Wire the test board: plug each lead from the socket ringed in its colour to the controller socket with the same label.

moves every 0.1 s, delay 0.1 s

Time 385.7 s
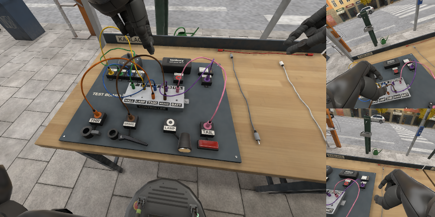C555 R572540322455588517535500594010t515529624i515564625m506543575r490540566l478539560e634530237 L493540325532595502508500400011t515471625i515435625m507456574r490459566l478461559e403519297

B520433500
B519435500
B518438500
B517441500
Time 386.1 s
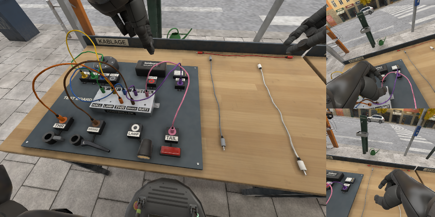C555 R572540322454587517535500594010t515529624i515564625m506543575r490540566l478539560e634530237 L493540325532595502508500400011t515471625i515435625m507456574r490459566l478461559e403519297

B517445500
B516450500
B514455501
B512461501
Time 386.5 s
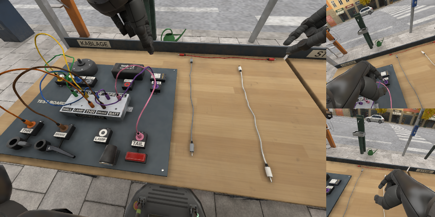C555 R572540322454587517535500594010t515529624i515564625m506543575r490540566l478539560e633530237 L492540325532595502508500400011t515471625i515435625m507456574r490459566l478461559e402519297

B509467500
B507473499
B506480500
B504487500
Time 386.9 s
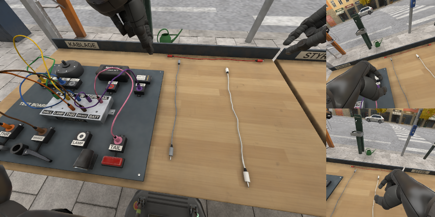C555 R572540322455588517535500594010t515529624i515564625m506543575r490540566l478539560e633530237 L492540325532595502508500400011t515471625i515435625m507456574r490459566l478461559e402519297

hold
hold
hold
hold
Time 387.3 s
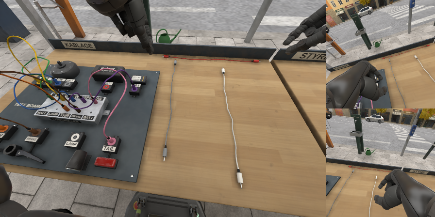C555 R572540322455588517535500594010t515529624i515564625m506543575r490540566l478539560e633530237 L492540325532595502508500400011t515471625i515435625m507456574r490459566l478461559e402519297

hold
hold
hold
hold
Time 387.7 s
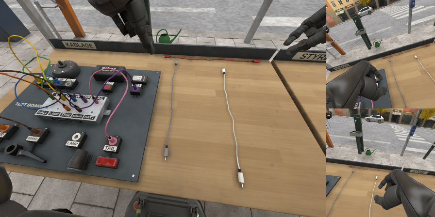C555 R572540322455588517535500594010t515529624i515564625m506543575r490540566l478539560e634530237 L493540325532595502508500400011t515471625i515435625m507456574r490459566l478461559e403519297

hold
R502502490499504496500 L502503508500506503500
R507507480497509492500 L506507518501512507500
R511510471495514488500 L509512527501517511500
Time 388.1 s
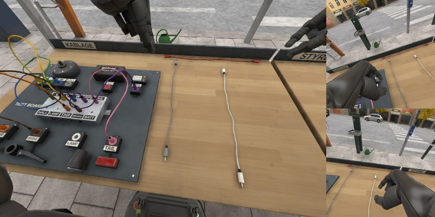C555 R573541320458589517538500592010t515529624i515564625m506543575r490540566l478539560e634530237 L493541328530595501502500400011t515471625i515435625m507456574r490459566l478461559e404519298

R512513465493516486500 L511514531502520513500
R513514462492517485500 L512515534504522514500
R513516461490518485500 L513516535506524515500
R510516462488518485500e495485504 L516517535507524515500e522506513
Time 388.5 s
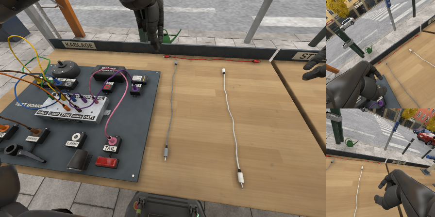C555 R580547306480597516558499581010t515529624i515564625m506543575r490540566l478539560e634529234 L497547341511599498474501404011t515471625i515435625m507456574r490459566l478461559e410523303

R506516463487518485500e493480508 L520517533508524514500e525505513
R500516464487519486500e488475515 L527517532509524513500e530506513
R494517465486518487500e482464514 L533516531510524512500e534507513
R489517466485518488500e474452513 L538517530511525511500e537508513
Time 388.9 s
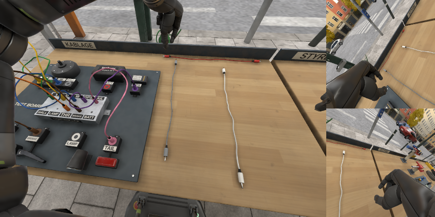C555 R583555291501600501577498564010t515529624i515564625m506543575r490540566l478539560e632522237 L506555356491599508442502418011t515471625i515435625m507456574r490459566l478461559e421525309

R486516467484518489500e468450514 L540516527513525510500
R485517468484519490500e466457521 L542518526514525509500
R484517472484518491500e466468528 L544517524514524507500
R481518476483518492500e464475535 L548517521515525506500
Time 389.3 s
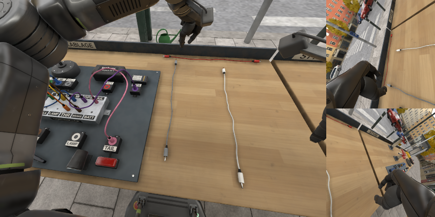C555 R578562277514597478590496542010t515529624i515564625m506543575r490540566l478539560e620504243 L523562369483594529417503444011t515471625i515435625m507456574r490459566l478461559e436530314

R478518481482518494500e464484540 L549518515515525506500
R475518487482518496500e464491542 L552517509516525504500
R472518492482518497500 L554517504516525503500
R471519494482518498500 L556518502516525501500
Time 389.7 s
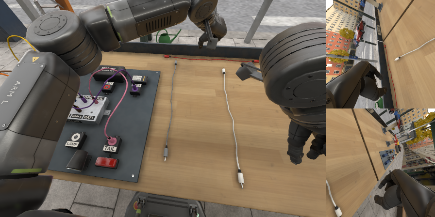C555 R569569269513587452598496519010t515529624i515564625m506543575r490540566l478539560e605496258 L544570375490585552403504476011t515471625i515435625m507456574r490459566l478461559e452536315

R471520495482517499500 L555519501516524500500
R475522496484515500500 L549521501515522499500
R480525496487513501500 L541523500512518498500
R486528496491509501500 L528526500509513498500e521523494
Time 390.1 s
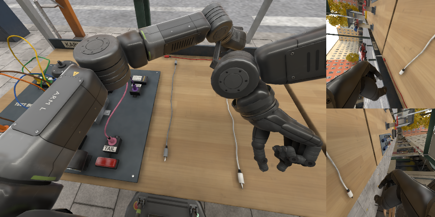C555 R558578266501572431600495497010t515529624i515564625m506543575r490540566l478539560e593500274 L566578377509572569401504509011t515471625i515435625m507456574r490459566l478461559e467545314

R490530497495506501500 L517529499506508498500e514520496
R494528499498503500500 L507527499503504499500
R497524499 L502524498
R499513499 L499513499
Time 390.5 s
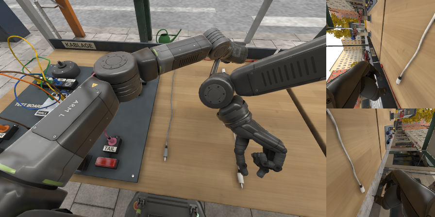C555 R555590265496567425599495490010t515529624i515564625m506543575r490540566l478539560e589509284 L573590378517567572402504520011t515471625i515435625m507456574r490459566l478461559e473554312

hold
hold
R499499499
L498499499
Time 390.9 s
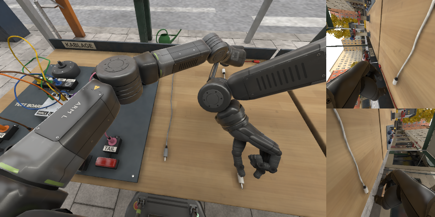C555 R555592265496567426599495490010t515529624i515564625m506543575r490540566l478539560e588511286 L573592378518567572402504520011t515471625i515435625m507456574r490459566l478461559e473556312

hold
hold
L498498499
hold
hold
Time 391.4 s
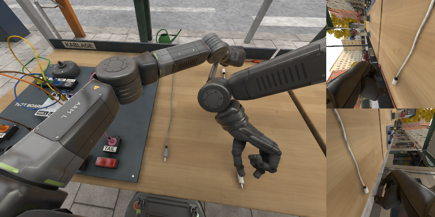C555 R555593265496567426599496490010t515529624i515564625m506543575r490540566l478539560e588511286 L573592378517567572402504520011t515471625i515435625m507456574r490459566l478461559e473556312

L498499498
hold
hold
R499505500 L500504499
R499510500 L500509499
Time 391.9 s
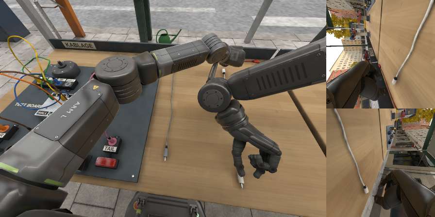C555 R555592265496567426599496490010t515529624i515564625m506543575r490540566l478539560e588511286 L573593378517567572402504520011t515471625i515435625m507456574r490459566l478461559e473556312

R499514500 L500514499
R500515500500501501500 L500515500
R500515499 L500515499
R499514499 L500513499
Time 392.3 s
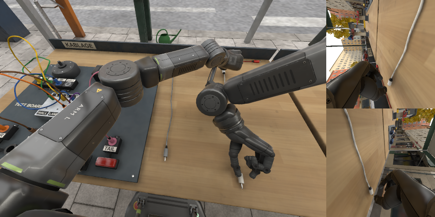C555 R555598266495567426599496490010t515529624i515564625m506543575r490540566l478539560e587515288 L573598378517567572402504520011t515471625i515435625m507456574r490459566l478461559e474560312

R499512499 L499511499
R499509499 L499509499
R499507500 L499506498
R499505500 L499504498
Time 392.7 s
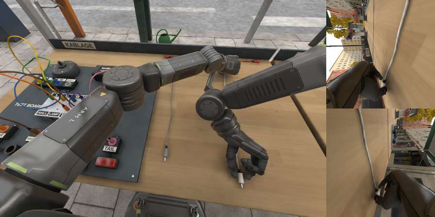C555 R555603266494567426599496489010t515529624i515564625m506543575r490540566l478539560e587519290 L573603378517567572402504520011t515471625i515435625m507456574r490459566l478461559e475563311

R499503499
L499503499t503500500
Rt503499501
Rt503502500i500497500 Lt503497500i500503500
Rt503504500i501495500 Lt503495500i501505500
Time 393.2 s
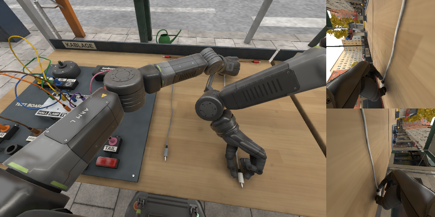C555 R555604266494566425599496489010t513529624i515565625m506543575r490540566l478539560e587519291 L574604378518566573402504520011t512471624i515435625m507456574r490459566l478461559e475563311

Rt503505500
Rt502505500i501494500 Lt503494500i501506500
Rt502505500i501493499 Lt502495500i501507500
Rt502505500i501492499 Lt502495500i501507500
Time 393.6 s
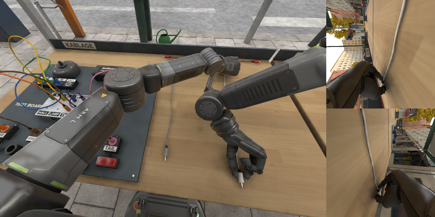C555 R555604266495566425599496489005t513533624i515563626m506543574r490540566l478539560e587519291 L574604378518566573402505520006t513467625i515437626m507456574r490459566l478461559e475563311

Rt502505500i501491499 Lt502494500i501509499
Rt502505500 Lt502495500i502510499
Ri502490499 Lt502497499i501508498
Rt502504499i502491498 Lt502493497i502512496m500500499r500500498l501500499
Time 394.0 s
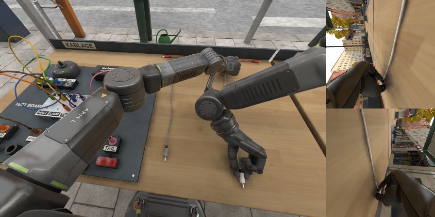C555 R555604266495566425599495489001t513536625i515561627m506543574r490540566l478539560e587519291 L574604378518566573402505520001t513464625i515440627m507456574r490459566l478461559e475564311

Rt502508497i502487495m500500498r500500498l501500498 Lt503489496i503515494m500500497r500500497l501500497
Rt503512496i503483494m500500497r500500497 Lt504486495
Rm500500497l501500497 L496503501m500500497r500500497
R497500499m500500497r500500497 L496500500t502487496m500500497r500500497l501499498
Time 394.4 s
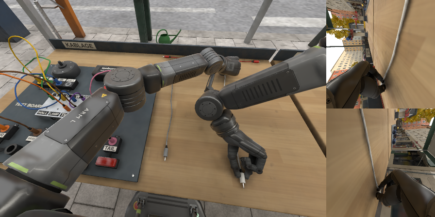C555 R555604266495566425599495489000t514538624i515561627m506543572r490540564l479539558e587519291 L574604378518566573402505520000t514464624i516441627m507456571r490460563l479461557e475563311

R497496499501500501500m500500497r500500497l501500498 L496496500t502489497i503515495m500500497l501499498
R498490500m500500497r500500497l501500498 L497491499m500500497r500500497l500500498
R499486501t501510497i502486496m500500497r500500497l500500498 L497486497m500500497l500500498
R499490500t500507498i501491497m500500497l500500498 L498488496t501491498i500510497m500500497r500499497l500500498
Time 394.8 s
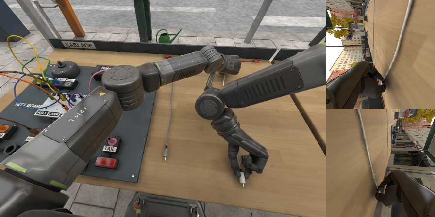C555 R555602266495567426599496490000t515536625i516558627m506544569r490540561l479540555e587518290 L573602378518567572402504520000t514465624i517442626m507456568r490460560l479460554e474562311

Rt500506498i501492497m500500497r500501498l500501498 Lt501494498i499507498m500500497l500499498
Rt500508498 Lt502493498i500507498m500499499l500499499
Ri501493498r500502500l500501500 Lm500500501r499499500l500500501
Rm500500501 L499499499
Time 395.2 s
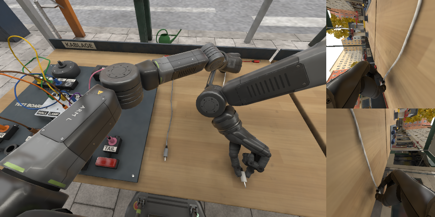C555 R555600266495567426599496490001t514535625i516558626m506544566r490541559l479541553e587516289 L573600377517567572402504520001t514465625i516442626m507456565r490459558l479459552e473561312

hold
hold
R500487499502502500500t501510497i502490497 L499487498499499501500t500490497i501509497
R500475500503503500500i502489497m500501499r499500499l500500499 L500475498497497502500i501510497m500500499l500499499e505482499
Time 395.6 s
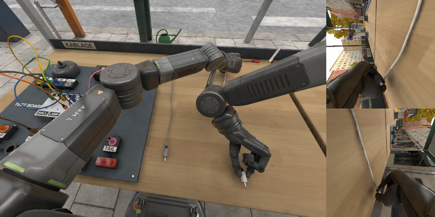C555 R555600266494567426599496489001t514536625i516559626m507544567r490542559l479541554e587516289 L573600377517567572402504520001t515465625i516442626m507456566r490458558l478460553e473561312

R500464500505504501500m500501498r499501498 L500462498496495502500t501489497i502511497m500499498r500499499e509474499
R500459499506504501500 L498459498494494503500t501490497i501510497e510473496
R502457500508504500500 L493456499492492503500r500499499l501500499e508472495
R503457501510502499500m500500499r500500499l500501499 L486457500490489503500i502510497r500500499e505471495
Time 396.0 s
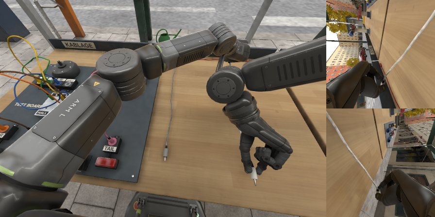C555 R555585267489573432599499483001t514536625i516559627m507545565r490542558l478541553e592507280 L573585377510572568401501512001t514465625i516442627m507455564r490457558l478459552e476552311

R505461503512499499500t501511496i501489496 L476461502488485501500
R507463505514497498500t501510497i501490497m500500499 L468463503485481500500
R509466506515496498500 L461466504484479499500
R510468507517494497500 L458467503483477498500
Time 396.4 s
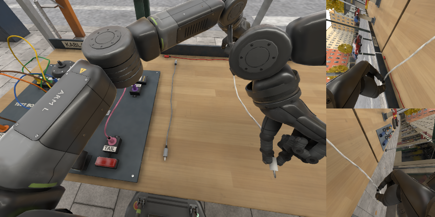C555 R558570269492584446599500485001t514536625i516558626m507545564r490542557l478542552e597496267 L562570377495584554401500490001t514465625i516442627m507455564r490458557l479459552e475540311

R510470508517493497500 L456469502483477496500
R509471510517492498500 L454470500484477495500t501488496i501511496m500500499e476480503
R508472514517490499500 L451472498485476493500t501490497i501510497r500499499e468480505
R508473517517488499500 L450473495485476492500e461482503
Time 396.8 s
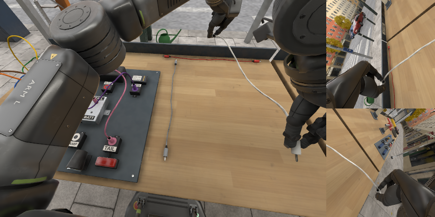C555 R563558274498595468600500495001t514536625i516558627m507545564r490542557l478542552e601491254 L544558377487595530409500458001t514465624i516442626m507455564r490458557l479459552e467532312

R508474519516487500500 L449475493486477491500t502489496i502511496
R507476521516487501500 L449475492487477491500t502487496i503514495l500499499
R505477525517485502500 L449476489487477489500t502485495i503515494
R502478527517483502500t501512496i502488496m500500499r500501499 L451478486488477488500t502483494i503516494
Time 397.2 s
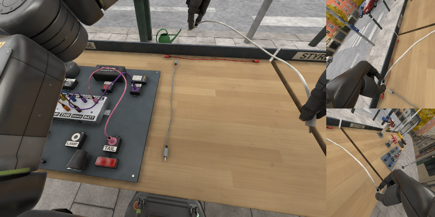C555 R567548284501600490599501514001t514536625i516558627m507545564r490542557l478542552e606491246 L524548374493600508428501430001t514465624i517442626m507455563r490457556l478458551e449525313

R498480530516481503500t501514495i502486495e513508491 L454481482489478487500t502481493i502518493e449496494
R495483534516480505500t502516494i503485494e514511494 L457482479490479486500m500500499e449497490
R493485537516478507500t502518494i503484494l500500499e519520502 L458484476491480485500e448500488
R491486538516478508500t502519493i503482493e521526508 L461486476492481485500
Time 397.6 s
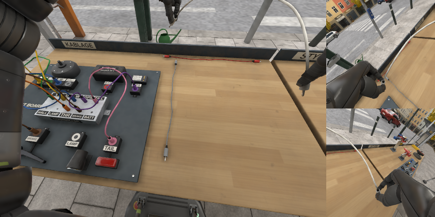C555 R566541298494599513592500540000t514536624i516558626m507545563r490543556l478542552e612495242 L506541366513599494453501411000t513464624i516443626m507455563r490457556l478458551e428523310

R488488539515477509500t502519493i503481493e521528509 L465487476493482485500
R485489537514476510500e519530511 L471488476494484485500
R481491534512476510500t503519493e516528511 L479490477496487485500
R476493533511476511500e512523510 L487492478497489486500t504484495i503516494
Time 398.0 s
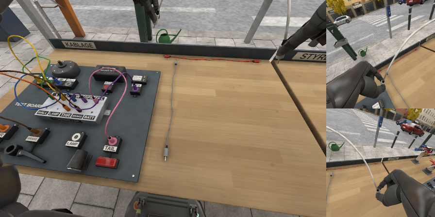C555 R560536315475593527573500568000t513537624i517558626m507545563r490543556l478542551e620506246 L494536356536593492477500403000t513464624i516443626m507455563r490457556l478458551e409526304

R471495532510475512500 L493494480497491486500t503489497i502511497
R469496530508474512500 L497495481497493486500t503491497i501509497
R469497529506475512500 L498496482498495487500m500500501
R469497528505477513500 L499496483498495488500
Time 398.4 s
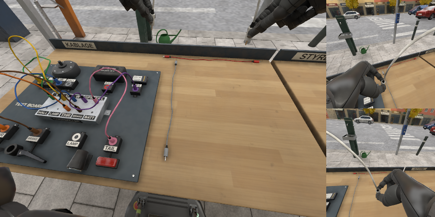C555 R548533328452584524545500589000t513537624i517558626m507545563r490543556l478542551e624514251 L492534348555583494489500401001t515465624i516442626m507455562r490457556l478458551e398529298

R473497524504480512500 L499496485499496490500t501490497l500501501
R478498519503484510500 L499497487499497491500
R487499511502491506500t505519493 L500498492499498495500
hold
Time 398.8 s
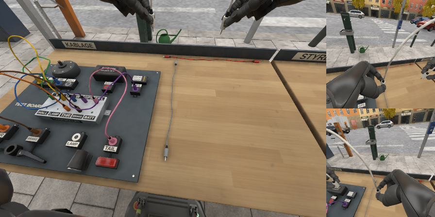C555 R537532337435575513520500598000t513537624i517558626m507545563r490543556l478542551e623520259 L492532343567575496495500400001t515465624i516442626m507455563r490457556l478459551e392532294

R499499499500499501500t504517494i501484494
Rt503511496i500489496m500500499e499496498
Rt503510497i500491497l501500500
Rm500500501
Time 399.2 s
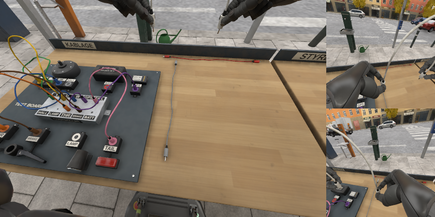C555 R537532338434574512519500598001t515536624i516558626m507545563r490543556l478542551e623520259 L492532342567574496495500400001t514465624i516442626m507455563r490457556l478459552e392533294

Rm500500501l501500501
hold
hold
R500500498 L501499499
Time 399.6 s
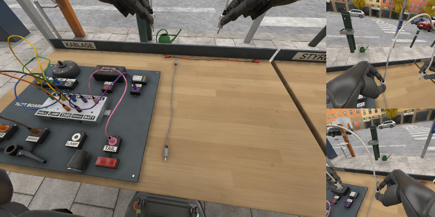C555 R537532338434574513519500598001t516536624i516559626m507545563r490543556l478542551e623520259 L492532343567574496495500400001t514465624i516442626m507455563r490457556l478459552e392533294

hold
hold
Rt500510497
hold
